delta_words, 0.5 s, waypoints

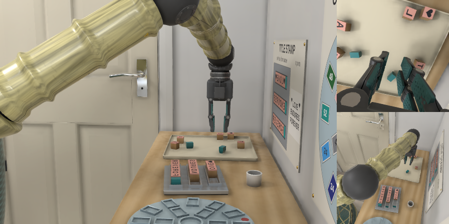R 162 271 1202, -1 100 -1, 99 0 -14, 28. Camera 1150, 0 18 98, 100 1 0

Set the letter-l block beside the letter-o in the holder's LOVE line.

R right 14 down 21 away 81 tipaway 1 cw 2 tipright 1
